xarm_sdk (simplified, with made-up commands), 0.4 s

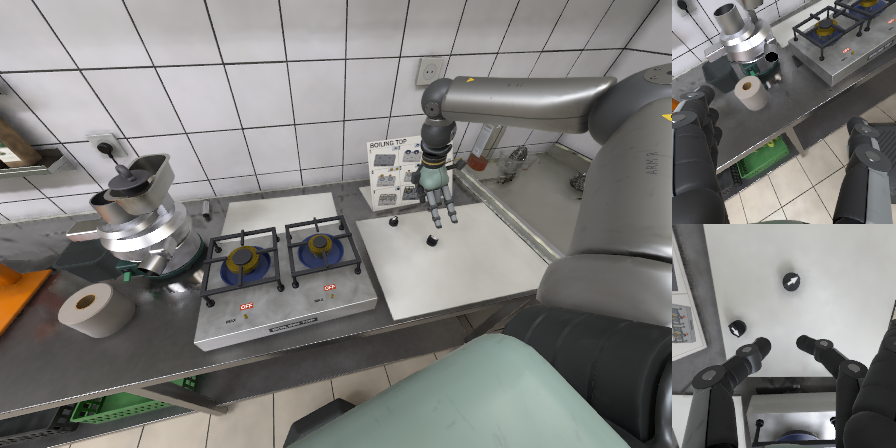R 507 -509 1021, -4 -18 -98, -99 14 1, 25, tips 0 -22 145, 23 101 131, 0 20 147, -23 98 133. L 279 477 1160, 73 -46 -51, -65 -70 -30, 126, tips 0 76 145, 23 -74 147, 0 -74 147, -23 -74 147. Base. Head -24 45. Camera 126 -32 1472, 65 -28 -71, -40 -92 0
right.set_servo_cartesian([506.8, -509.0, 1021.3, 179.1, -10.3, -97.6])
right.set_gripper_position(169)
right.move_thumb(0.0, -22.4, 144.8)
right.move_index(23.0, 100.7, 130.9)
right.move_middle(0.0, 20.3, 146.7)
right.move_ring(-23.0, 97.9, 133.2)
left.set_servo_cartesian([279.0, 476.9, 1159.9, -149.7, -53.7, -68.4])
left.set_gripper_position(850)
left.move_thumb(0.0, 75.7, 144.9)
left.move_index(23.0, -74.1, 146.5)
left.move_middle(0.0, -74.1, 146.5)
left.move_ring(-23.0, -74.1, 146.5)
base.move(0.0, 0.0, 0.0)
head.move(-23.7, 45.1)

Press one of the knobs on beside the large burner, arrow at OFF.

right.set_servo_cartesian([499.6, -525.5, 993.5, 179.4, -10.4, -113.9])
right.set_gripper_position(165)
right.move_thumb(0.0, -21.7, 145.4)
right.move_index(23.0, 103.7, 127.9)
right.move_middle(0.0, 20.0, 146.8)
right.move_ring(-23.0, 102.6, 128.6)
left.set_servo_cartesian([279.0, 476.7, 1160.0, -149.6, -53.7, -68.5])
base.move(0.0, -0.3, 0.0)
